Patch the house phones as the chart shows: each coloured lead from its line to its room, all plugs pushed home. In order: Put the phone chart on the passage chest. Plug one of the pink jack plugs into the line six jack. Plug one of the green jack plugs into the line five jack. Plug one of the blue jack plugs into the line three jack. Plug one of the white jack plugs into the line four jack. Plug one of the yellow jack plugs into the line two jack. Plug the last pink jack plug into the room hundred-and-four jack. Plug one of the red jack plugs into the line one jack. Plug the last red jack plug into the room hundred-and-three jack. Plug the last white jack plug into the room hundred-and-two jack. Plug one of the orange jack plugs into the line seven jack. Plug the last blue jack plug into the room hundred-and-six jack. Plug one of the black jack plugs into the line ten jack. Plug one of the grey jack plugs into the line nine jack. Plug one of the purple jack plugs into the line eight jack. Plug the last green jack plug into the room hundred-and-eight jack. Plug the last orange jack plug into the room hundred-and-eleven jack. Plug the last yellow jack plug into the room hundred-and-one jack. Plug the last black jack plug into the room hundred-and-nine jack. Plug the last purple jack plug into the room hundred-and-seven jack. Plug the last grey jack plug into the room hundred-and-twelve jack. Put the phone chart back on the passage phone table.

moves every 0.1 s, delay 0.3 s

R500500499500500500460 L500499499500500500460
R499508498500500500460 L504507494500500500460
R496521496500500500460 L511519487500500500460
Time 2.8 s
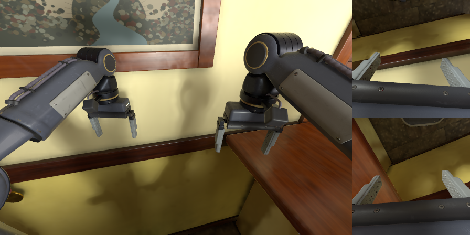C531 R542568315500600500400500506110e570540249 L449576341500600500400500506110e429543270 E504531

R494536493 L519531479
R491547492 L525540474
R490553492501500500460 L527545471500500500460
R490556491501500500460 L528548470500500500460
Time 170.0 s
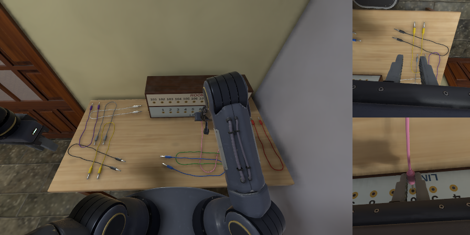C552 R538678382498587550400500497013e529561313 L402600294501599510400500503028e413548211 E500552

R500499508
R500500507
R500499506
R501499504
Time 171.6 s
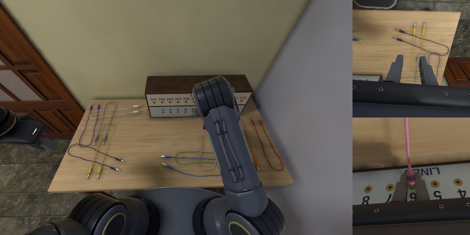C552 R538678390498587550400500497013e523566315 L402600295501599510400500503028e413548211 E500552

R501499513
R501498511
R501498510
hold
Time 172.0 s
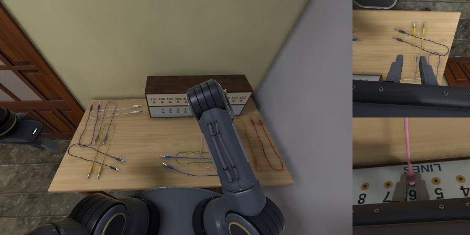C552 R538678394498587549400500497013e520569316 L402600295501599511400500503028e413548211 E500552

hold
hold
hold
R501498506
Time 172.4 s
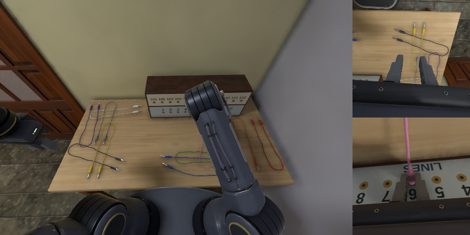C552 R538678395498588548400499497013e519571316 L402600295501599511400500503028e413548212 E500552

R501498503
R501499501
R501499499502500500516
hold
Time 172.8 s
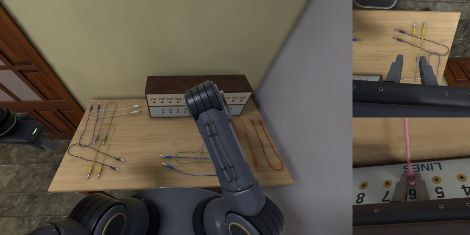C552 R538678395498588548400499497013e519570316 L402600295501599511400500503028e413548212 E500552

hold
hold
hold
hold
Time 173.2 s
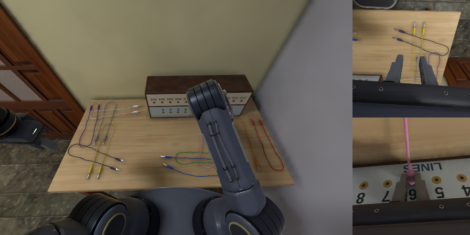C552 R538678394498587549400500497013e520569315 L402600294501599510400500503028e413547211 E500552

R501499499
hold
hold
R501488492 L514504502500504500500
